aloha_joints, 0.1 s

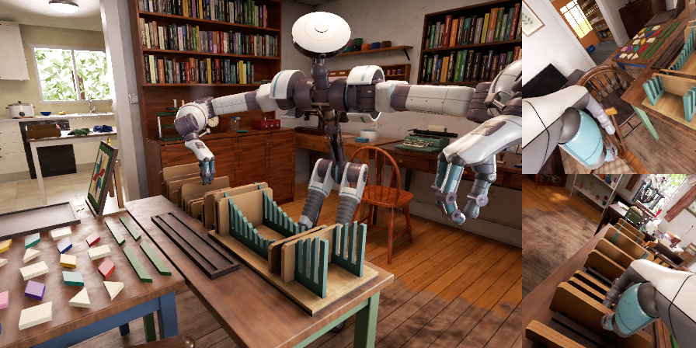R joints 78 78 -60 119 101 -56 -41, 558 -305 128, 0 -1 -100, 30 95 -1, 8, tips 20 45 154, 30 73 155, 6 73 155. L joints 109 66 -70 63 108 -73 -47, 805 616 280, 0 0 -100, -76 65 0, 17, tips 19 -40 153, 30 -78 155, 6 -78 155. Torso joints 427. Base. Camera 1430 637 487, -77 -58 -26, -59 80 -1
[1.894, 1.154, -1.214, 1.095, 1.878, -1.266, -0.824, 0.15, 0.019, -0.040, 0.153, 0.030, -0.078, 0.155, 0.006, -0.078, 0.155, 1.355, 1.363, -1.053, 2.085, 1.764, -0.970, -0.716, 0.06, 0.020, 0.045, 0.154, 0.030, 0.073, 0.155, 0.006, 0.073, 0.155, 0.427, 0.000, 0.000, 0.000]

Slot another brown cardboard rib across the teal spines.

[1.894, 1.154, -1.214, 1.095, 1.878, -1.266, -0.824, 0.15, 0.019, -0.040, 0.153, 0.030, -0.078, 0.155, 0.006, -0.078, 0.155, 1.363, 1.366, -1.045, 2.090, 1.770, -0.982, -0.708, 0.00, 0.022, 0.061, 0.149, 0.030, 0.065, 0.152, 0.006, 0.066, 0.152, 0.427, 0.000, 0.000, 0.000]
